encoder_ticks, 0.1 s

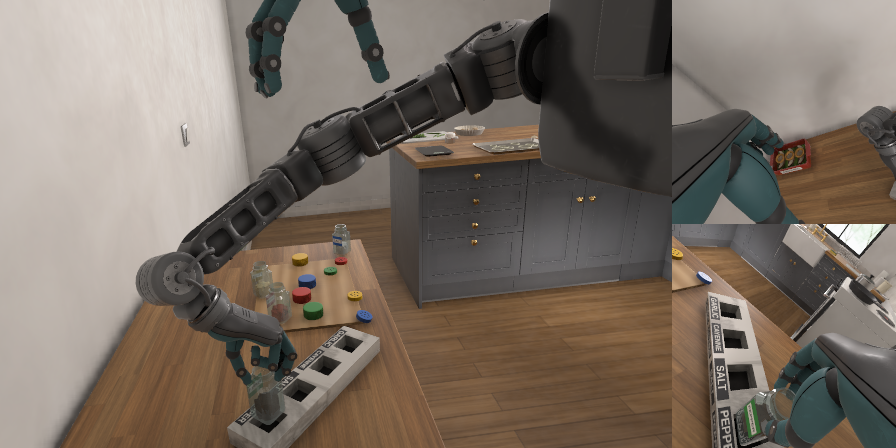R joints 63 30 -82 56 -85 102 36, 511 -256 124, 0 0 -100, -98 18 0, 31, tips 15 24 124, 24 70 125, 6 71 125, -10 43 56. L joints 111 14 -78 102 77 -101 85, 454 -59 573, 0 0 -100, -100 0 0, 96, tips 15 12 123, 21 -106 124, 4 -106 125, -13 -107 122. Torso joints 570. Base. Camera 639 349 591, -39 -85 -35, -90 43 -6
2764,2388,1119,2683,1084,3213,2462,31,15,24,124,24,70,125,6,71,125,-10,43,56,3315,2210,1158,3211,2920,903,3017,96,15,12,123,21,-106,124,4,-106,125,-13,-107,122,570,0,0,2048

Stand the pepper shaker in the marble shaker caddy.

2762,2381,1118,2670,1084,3211,2450,16,16,39,120,23,62,123,6,63,123,-10,42,56,3315,2210,1158,3210,2920,904,3017,96,15,12,123,21,-106,124,4,-106,125,-13,-107,122,570,0,0,2048
